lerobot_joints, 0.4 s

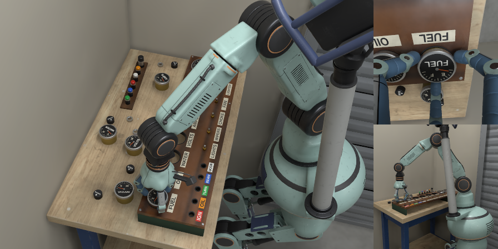R joints -42 18 106 -9 48 -8, 333 310 81, -1 1 -100, 57 82 1, 56, tips 0 -34 146, 32 19 146, -31 18 147. Torso joints 172. Camera 172 896 1084, 11 -65 -75, -97 -22 5
{"j1.pos": -41.7, "j2.pos": 18.2, "j3.pos": 105.6, "j4.pos": -8.6, "j5.pos": 48.2, "j6.pos": -8.5, "grip.pos": 39, "thumb_x.pos": 0.0, "thumb_y.pos": -33.9, "thumb_z.pos": 146.5, "index_x.pos": 32.1, "index_y.pos": 19.0, "index_z.pos": 146.4, "middle_x.pos": -31.3, "middle_y.pos": 18.1, "middle_z.pos": 146.5, "t1.pos": 172.0}

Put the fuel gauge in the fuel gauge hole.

{"j1.pos": -41.9, "j2.pos": 17.6, "j3.pos": 105.0, "j4.pos": -8.4, "j5.pos": 49.4, "j6.pos": -8.4, "grip.pos": 44, "thumb_x.pos": 0.0, "thumb_y.pos": -38.9, "thumb_z.pos": 146.4, "index_x.pos": 34.0, "index_y.pos": 19.4, "index_z.pos": 146.3, "middle_x.pos": -34.2, "middle_y.pos": 19.7, "middle_z.pos": 146.5, "t1.pos": 172.0}
